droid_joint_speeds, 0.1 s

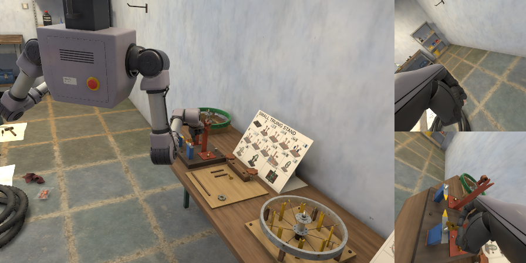R joints -12 9 115 7 -62 -6, 426 -315 136, 7 -11 -99, 99 15 6, 0, tips 15 39 108, 21 52 109, 5 45 62, -12 43 56, -28 40 51. L joints -5 39 126 17 -86 42, 440 420 282, 0 0 -100, -93 -37 0, 0, tips 21 -44 81, 20 -47 125, 5 -44 74, -11 -40 66, -27 -38 60. Torso joints 598. Base. Camera -997 -592 871, 89 17 -42, 21 -98 6

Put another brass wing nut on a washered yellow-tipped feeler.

[-0.01, 0.00, -0.02, 0.00, 0.03, 0.00, 1.00, 0.000, 0.000, 0.000, 0.000, 0.000, 0.000, 0.000, 0.000, 0.000, 0.000, 0.000, 0.000, 0.000, 0.000, 0.000, 0.01, -0.01, 0.00, -0.01, -0.01, -0.01, 1.00, 0.000, 0.000, 0.000, 0.000, 0.000, 0.000, 0.000, 0.000, 0.000, 0.000, 0.000, 0.000, 0.000, 0.000, 0.000, 0.000, 0.000, 0.000, 0.00]
